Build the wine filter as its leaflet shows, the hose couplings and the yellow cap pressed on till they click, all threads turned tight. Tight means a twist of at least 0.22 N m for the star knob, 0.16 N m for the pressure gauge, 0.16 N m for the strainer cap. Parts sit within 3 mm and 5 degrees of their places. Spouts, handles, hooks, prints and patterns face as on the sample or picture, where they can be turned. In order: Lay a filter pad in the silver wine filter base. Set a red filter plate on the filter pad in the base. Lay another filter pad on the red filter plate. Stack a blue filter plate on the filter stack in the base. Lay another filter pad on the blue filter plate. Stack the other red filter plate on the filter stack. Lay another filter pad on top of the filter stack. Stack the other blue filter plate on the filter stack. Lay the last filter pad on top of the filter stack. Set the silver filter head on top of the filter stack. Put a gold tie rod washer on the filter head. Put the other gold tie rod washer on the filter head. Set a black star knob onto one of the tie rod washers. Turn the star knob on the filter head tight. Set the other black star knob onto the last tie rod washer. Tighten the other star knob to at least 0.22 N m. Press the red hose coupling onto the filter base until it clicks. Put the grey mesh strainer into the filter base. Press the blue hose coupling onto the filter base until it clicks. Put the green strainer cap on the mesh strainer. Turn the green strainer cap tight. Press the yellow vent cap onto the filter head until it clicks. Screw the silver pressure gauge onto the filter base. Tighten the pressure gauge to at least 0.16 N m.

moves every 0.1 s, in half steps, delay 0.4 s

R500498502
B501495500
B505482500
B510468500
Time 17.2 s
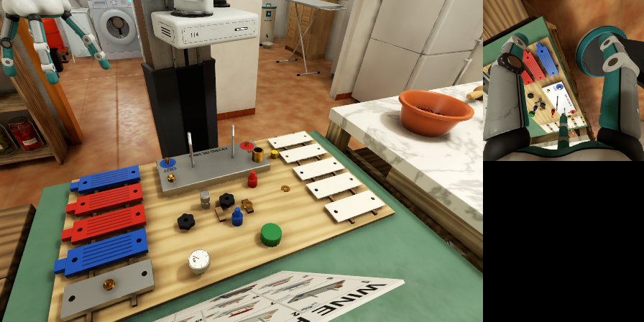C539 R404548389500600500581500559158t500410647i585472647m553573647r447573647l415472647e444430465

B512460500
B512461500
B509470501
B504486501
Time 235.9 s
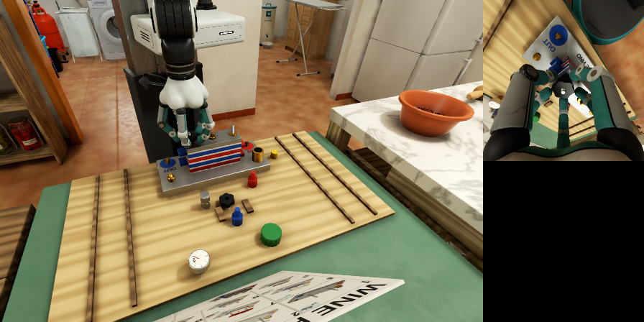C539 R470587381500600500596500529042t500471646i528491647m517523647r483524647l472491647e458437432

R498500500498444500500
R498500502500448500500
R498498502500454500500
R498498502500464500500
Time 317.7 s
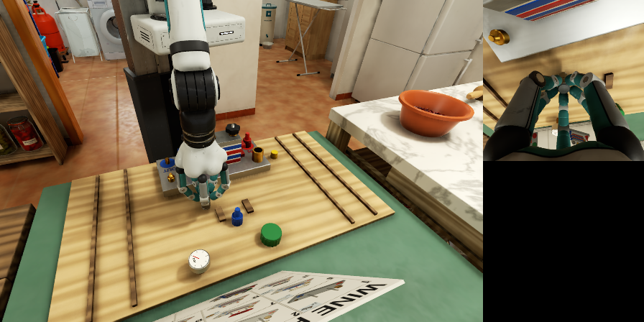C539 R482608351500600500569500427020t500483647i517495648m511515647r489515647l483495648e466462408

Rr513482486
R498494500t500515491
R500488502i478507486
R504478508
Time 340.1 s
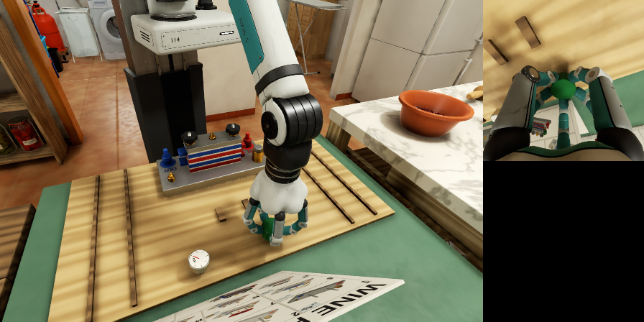C539 R519609331500600500556500417037t500474646i524492646m515521646r484522646l474492646e484483403

R492452592500480500500
R492456594502480500500
R490460594502480500500
R492466596502480500500i474510484r516474482
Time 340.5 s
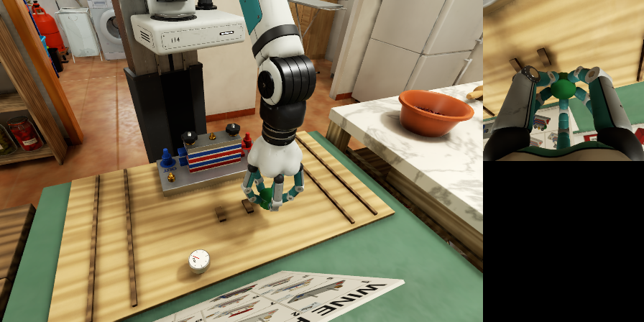C539 R518599346500600500565500424037t500474646i524492646m515521646r484522646l474492646e483466412

R490474598502480500500
R492490592502480500500
R491510578500482500500
R494526552500488502500
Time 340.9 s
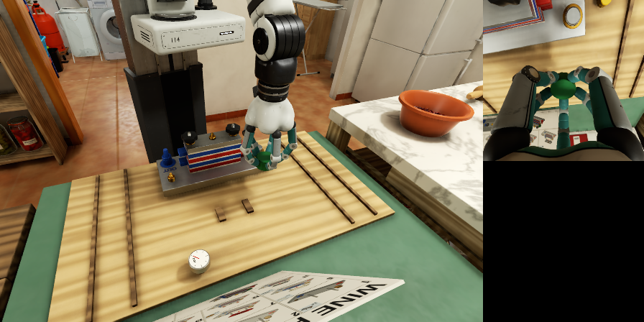C539 R516590367500600499576499435037t500474646i524492646m515521646r484522646l474492646e480450425

R497534528
R496526510502498500500
R496514504
hold
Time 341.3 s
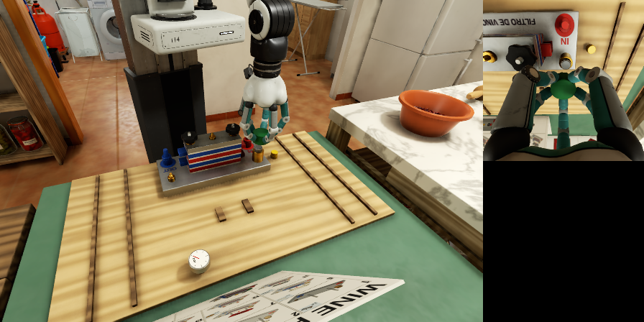C539 R515588387500600499585499447037t500474646i525492646m515522646r484522646l474491646e479442435

Rl527511483
hold
hold
hold
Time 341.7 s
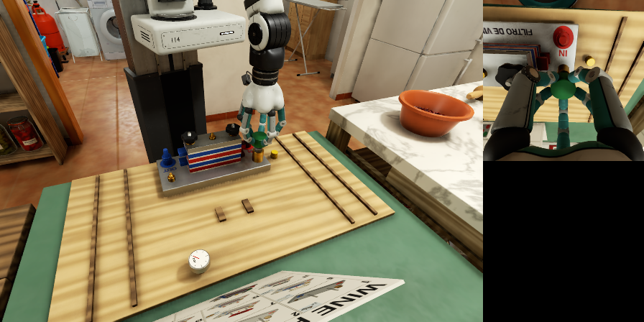C539 R515593391500600500586500449037t500474646i525492646m515522646r484522646l474491646e482444433

hold
R496498498
hold
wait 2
R498502500
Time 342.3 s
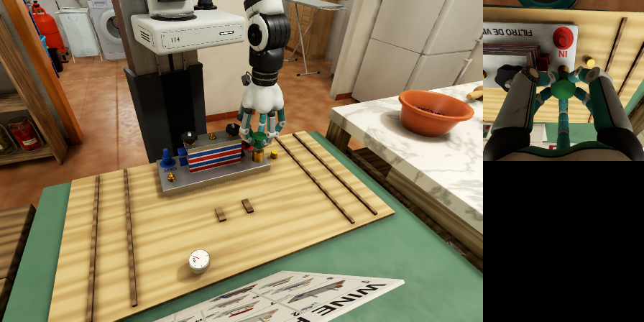C539 R515594391500600500586500449037t500474646i525492646m515522646r484522646l474492646e482444433

R500506500
R500508498
R498510498
R498512500
R498512502
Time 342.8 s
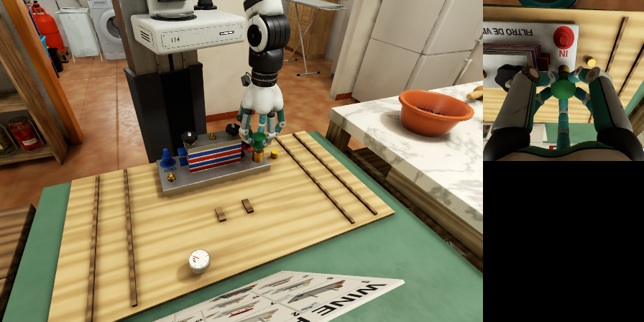C539 R514594390500600500586500449037t500474646i525492646m515522646r484522646l474492646e482444433

R498512502
R498510500t499520490i474508485r517474482l527511483
R498508500
R496506500
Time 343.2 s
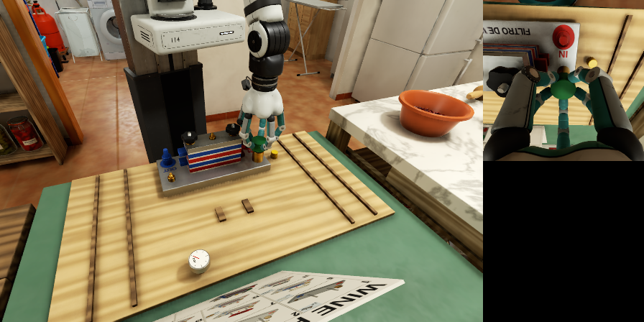C539 R515597390500600500586500449037t500474646i525492646m515522646r484522646l474492646e483446431

hold
hold
R498500500500512498500
R498500500500522500500
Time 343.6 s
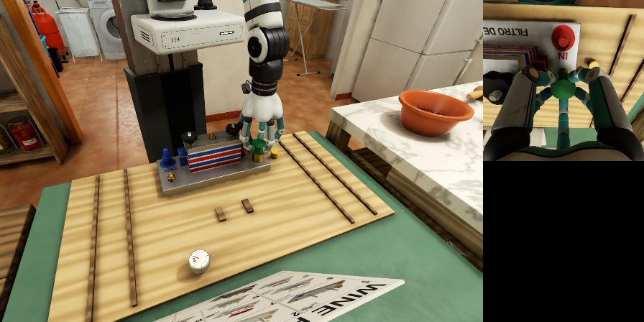C539 R515599390500600500586500449037t500474646i524491646m515521646r484522646l474492646e484448430

R498500500500516500500
Ri475510485
R496500500498502500500
hold
